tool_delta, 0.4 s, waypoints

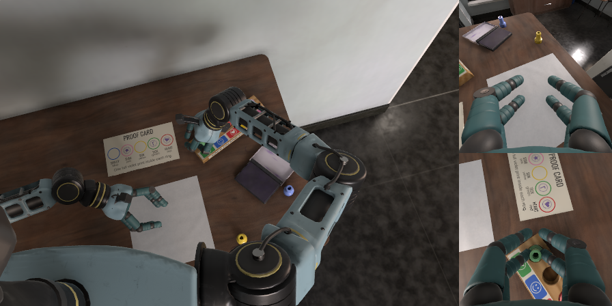R -166 953 401, -49 87 -3, -5 1 100, 9, tips 19 -12 131, 19 13 131, -19 14 128, -19 -13 129. L -249 918 190, 75 64 -16, -21 0 -98, 36, tips 18 26 131, 19 -26 131, -19 -26 131, -19 26 131. Base. Camera 998, -7 93 35, 100 7 0

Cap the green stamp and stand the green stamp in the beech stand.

R501500498500500500501t500499500i500501500m500501500r500499500 L500500500500500500499i500500500m500501500r500499500 B500500500
